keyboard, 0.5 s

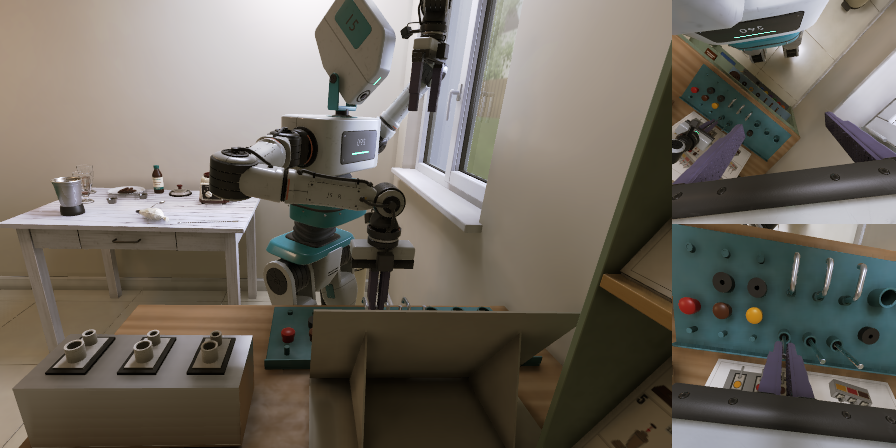R 111 432 660, 0 100 0, 100 0 8, 7. L 246 -7 1023, 0 100 0, 59 0 81, 128. Base. Camera 539, 2 33 94, 100 -5 0

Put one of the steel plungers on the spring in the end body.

R> a3 r27 s1 x7
